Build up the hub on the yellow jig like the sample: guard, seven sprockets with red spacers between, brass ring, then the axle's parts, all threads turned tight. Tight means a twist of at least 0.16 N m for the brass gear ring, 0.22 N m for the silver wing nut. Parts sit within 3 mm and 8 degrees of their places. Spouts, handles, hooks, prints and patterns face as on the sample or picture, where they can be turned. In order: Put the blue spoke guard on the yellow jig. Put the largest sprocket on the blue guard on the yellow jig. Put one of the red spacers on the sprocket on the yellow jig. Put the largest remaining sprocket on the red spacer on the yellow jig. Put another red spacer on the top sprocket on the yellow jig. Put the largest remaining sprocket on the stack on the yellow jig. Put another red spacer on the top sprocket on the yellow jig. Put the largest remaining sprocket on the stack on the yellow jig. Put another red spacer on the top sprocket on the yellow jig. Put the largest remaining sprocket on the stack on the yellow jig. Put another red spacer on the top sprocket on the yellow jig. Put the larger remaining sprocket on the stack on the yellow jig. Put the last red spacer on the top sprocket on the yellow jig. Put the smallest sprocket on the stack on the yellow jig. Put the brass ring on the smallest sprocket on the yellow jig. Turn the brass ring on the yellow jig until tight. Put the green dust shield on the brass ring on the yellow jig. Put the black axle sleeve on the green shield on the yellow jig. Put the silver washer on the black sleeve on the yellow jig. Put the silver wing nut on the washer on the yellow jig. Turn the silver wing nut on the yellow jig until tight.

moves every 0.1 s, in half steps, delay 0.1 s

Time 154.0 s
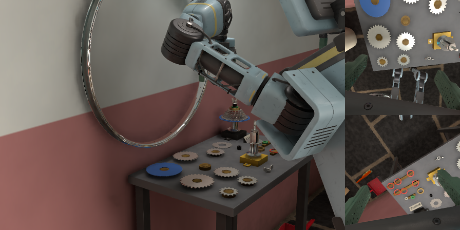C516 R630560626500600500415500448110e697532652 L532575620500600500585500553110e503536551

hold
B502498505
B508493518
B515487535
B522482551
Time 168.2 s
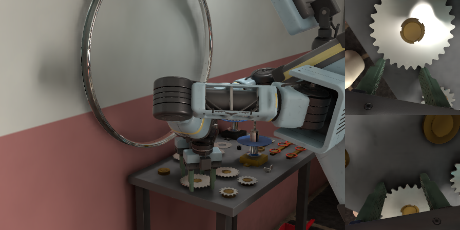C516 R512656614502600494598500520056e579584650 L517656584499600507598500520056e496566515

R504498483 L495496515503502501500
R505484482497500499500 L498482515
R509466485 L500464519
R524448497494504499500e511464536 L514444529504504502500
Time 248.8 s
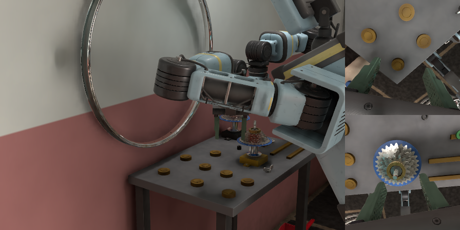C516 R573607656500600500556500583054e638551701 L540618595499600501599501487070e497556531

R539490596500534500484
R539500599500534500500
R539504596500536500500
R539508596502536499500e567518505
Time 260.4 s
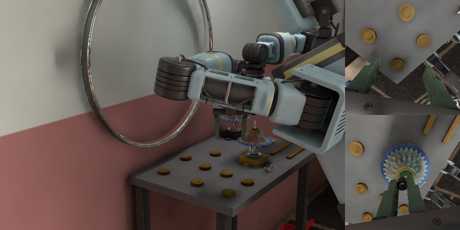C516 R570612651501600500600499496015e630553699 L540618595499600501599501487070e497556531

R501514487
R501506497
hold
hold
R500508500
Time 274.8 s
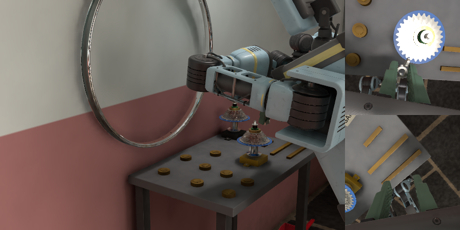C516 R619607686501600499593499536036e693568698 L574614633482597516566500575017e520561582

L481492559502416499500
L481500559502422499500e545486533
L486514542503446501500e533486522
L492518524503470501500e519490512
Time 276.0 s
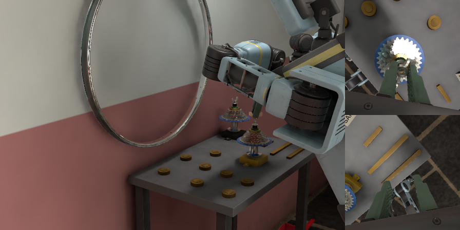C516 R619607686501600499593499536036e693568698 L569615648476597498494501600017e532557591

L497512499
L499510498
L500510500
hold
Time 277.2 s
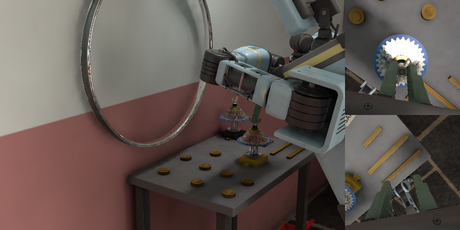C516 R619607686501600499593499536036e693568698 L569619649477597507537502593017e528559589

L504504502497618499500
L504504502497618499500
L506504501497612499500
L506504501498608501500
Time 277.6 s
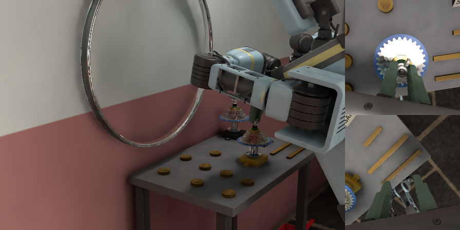C516 R619607686501600499593499536036e693568698 L569619649491597522594502533017e520562583

L504504500498600501500e476512477
L504502500498588501500
L504502500500556500500
L502502499500522500500
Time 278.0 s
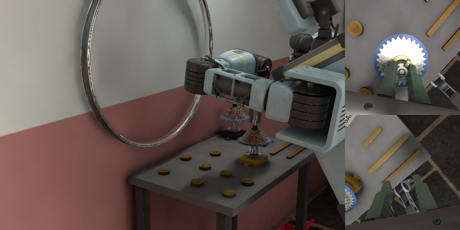C516 R619607686501600499593499536036e693568698 L570619649504597523597502476017e517564579

L502502499500506500500
hold
L502502499500500500540
hold
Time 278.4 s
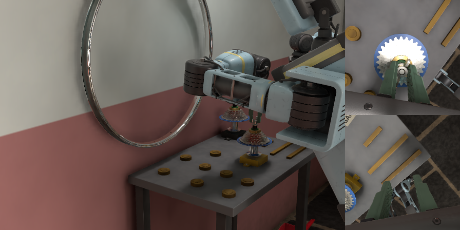C516 R619607686501600499593499536036e693568698 L570619649505597523596502471017e516565579

hold
hold
hold
hold
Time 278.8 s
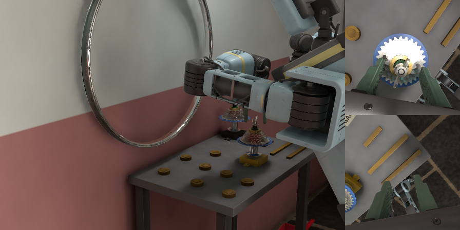C516 R619607686501600499593499536036e693568698 L570620649505597523596502471057e516565579

hold
Le498518501
L501500502e502538506
Le500552504
Le503554505
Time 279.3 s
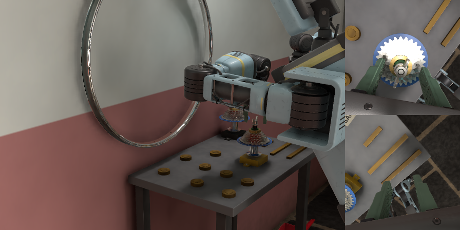C516 R619607686501600499593499536036e693568698 L570619649505597523596502471057e516569579

L500502500498500501500e506552506
L499496498488500503500e514520515
L498492497475500506500
L498492497469500508500
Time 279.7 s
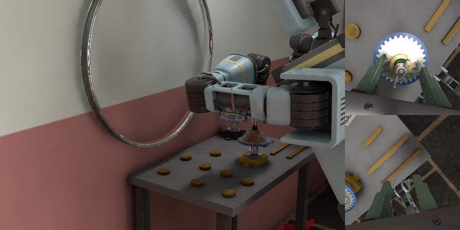C516 R619607686501600499593499536036e693568698 L570619649504599517596501471057e518578581

L499492498471496507500
L518494517482476505500
L541496538494454502500
L555500534500444500500
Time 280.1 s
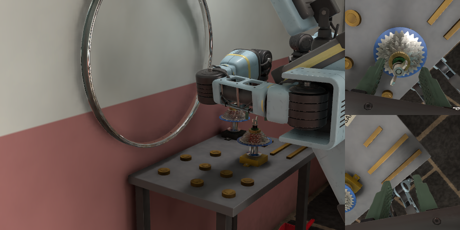C516 R619607686501600499593499536036e693568698 L572618651500600500598500482057e526573589

L554500518502440499500
L540500496502440499500e515482509
L528500477502440499500e500476500
L504500469500440500500e479492485
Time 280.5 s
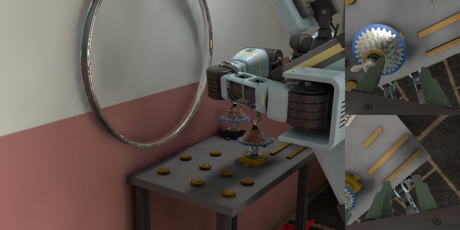C516 R619607686501600499593499536036e693568698 L582618653500600500596500526057e534571594

L483500466500440500500e466504476
L457500477500440500500e465498475
L442500494500440500500e467498474
L436500515500440500500
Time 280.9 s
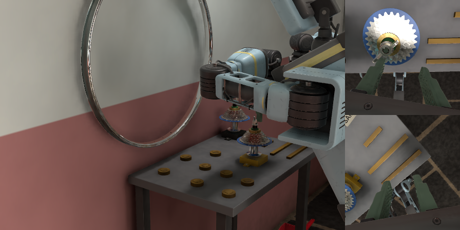C516 R619607686501600499593500536036e693568698 L577618648500600500576500565056e528570591

L442500535500440500500
L457500551501440502500
L476500560501440502500
L501498554501440502500
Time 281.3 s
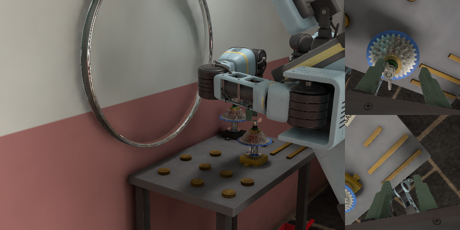C516 R619607686501600499593499536036e693567698 L567618656500600500539500592057e527570589

L516498537503446501500
L529500512503448501500
L531500490502444499500
L522500467502442499500
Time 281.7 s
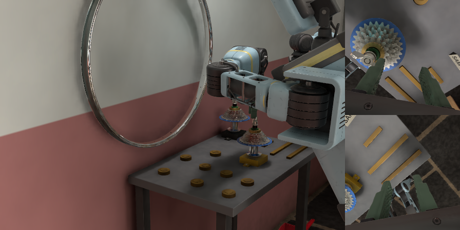C516 R619607686501600499593499536036e693567698 L570618662500600500498500600057e534569594

L507502451500440500500
L484502444500440500500
L465500444500440500500
L445500462500440500500
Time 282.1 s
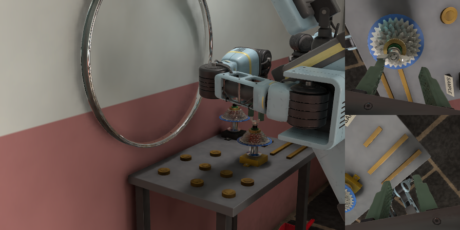C516 R619607686501600499593500536036e693567698 L570618652500600501455499590056e528570590

L435500480499440498500
L440500503499440498500
L452500521500440500500
L474500533501440502500
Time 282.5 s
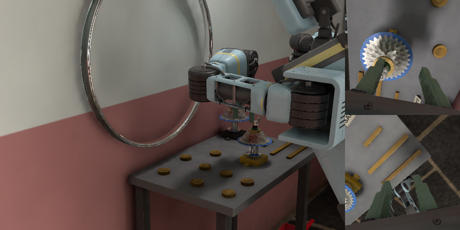C516 R619607686501600499593499536036e693567698 L558618649500600500421500561057e519570583

L497500537501442502500
L523500525501442502500
L540500508500440500500
L549500483502440499500
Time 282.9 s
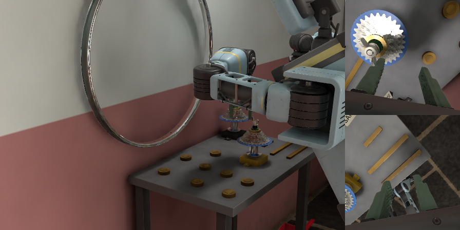C516 R619607686501600499593499536036e693567698 L559618655499600500402499521056e523569586

L547500463502440499500
L536500444500440500500
L520498435500444500500
L508486452500464500500
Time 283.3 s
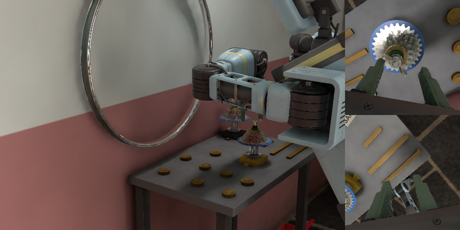C516 R619607686501600499593499536036e693567698 L567618646499600500403499477056e522569585

L502476485499486498500
L505480518
L511494540
L510508531
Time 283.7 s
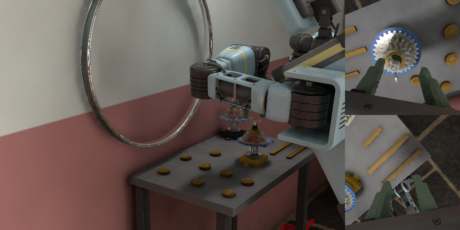C516 R619607686501600499593499536036e693567698 L568614645500600500406500466057e521568584

L503520512500500500479
L498528501
L500532500500500500460
L500522500501500502471
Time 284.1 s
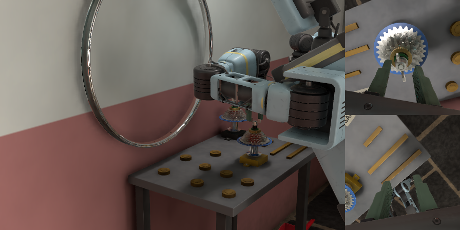C516 R619607686501600499593499536036e693567698 L569619648500600500406500466022e523570586

hold
L496506498500500500500
hold
hold
L497506499498522501500
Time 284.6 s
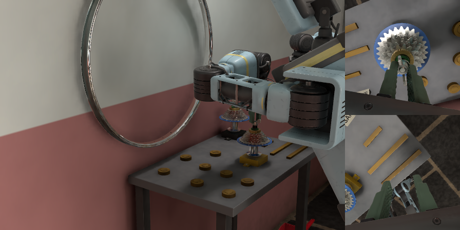C516 R619607686501600499593499536036e693567698 L569620648500600501406500466016e523571586

L497506499498548501500
L497506499498564501500
L497506499498574501500
L497506499498580501500
